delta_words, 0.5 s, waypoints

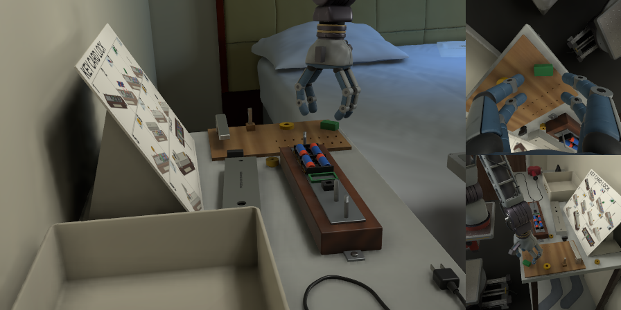R 179 349 1155, -9 99 -12, 81 0 -58, 60, tips 18 -38 146, 18 38 147, -18 38 147, -18 -38 147. Camera 1205, -2 36 93, 100 5 0

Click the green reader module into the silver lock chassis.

R right 1 down 16 near 1 tipaway 0 close 11t500507500i500493500m500493500r500507500
